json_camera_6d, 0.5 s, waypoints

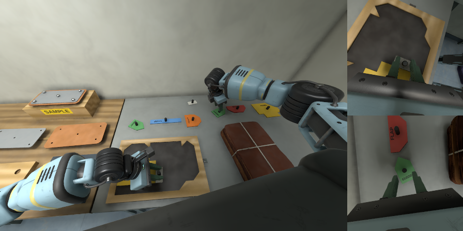R 260 -52 701, 36 55 75, 25 72 -64, 38. L -59 227 478, 56 44 70, 24 72 -65, 27. Base. Head -14 48. Camera 542, 0 -67 -74
{"right": {"position": [0.260, -0.052, 0.701], "rotation": [0.898, -0.423, -0.124, 0.251, 0.722, -0.645], "gripper": 0.038}, "left": {"position": [-0.059, 0.227, 0.478], "rotation": [0.792, -0.532, -0.300, 0.240, 0.723, -0.648], "gripper": 0.027}, "base": [0.000, 0.000, 0.000], "head": [-0.243, 0.837]}

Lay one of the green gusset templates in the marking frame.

{"right": {"position": [0.283, -0.036, 0.727], "rotation": [0.898, -0.423, -0.121, 0.250, 0.717, -0.651], "gripper": 0.030}, "left": {"position": [-0.059, 0.227, 0.478], "rotation": [0.790, -0.536, -0.296, 0.249, 0.722, -0.645], "gripper": 0.027}, "base": [0.000, 0.000, 0.000], "head": [-0.242, 0.836]}
